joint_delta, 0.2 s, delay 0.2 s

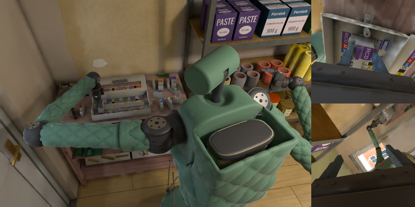R joints -48 29 68 134 -30 76 -132, 281 -516 272, 50 86 5, -31 23 -92, 110. L joints 81 67 -91 110 84 -83 120, 699 416 69, 0 0 -100, 97 -23 0, 44. Torso joints 691. Base. Camera -461 454 1139, 66 -26 -71, -38 -92 -2

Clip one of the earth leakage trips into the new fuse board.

R500501501501501499502500 L491499496496496511498488 T499 B500500500
